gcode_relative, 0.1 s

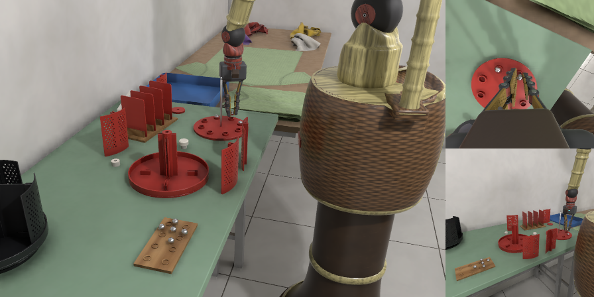R 414 -337 50, 0 0 -100, -98 -18 0, 14. Base. Camera 376 1228 699, 4 -89 -46, -100 -5 1

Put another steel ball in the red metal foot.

G91 G1 X0.0 Y0.0 Z0.0 A0.0 B0.0 C0.0 S8.5
